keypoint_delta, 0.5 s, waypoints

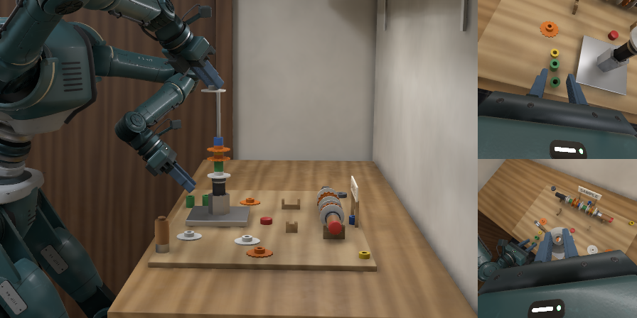R -56 112 1578, 54 71 46, 65 0 -76, 21. L -124 384 1763, 70 71 1, 0 1 -100, 37. Base. Camera 453, 0 18 98, 100 0 0

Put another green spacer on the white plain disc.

R474477532512500486486500517 L500500500500499500500499500 B500500500
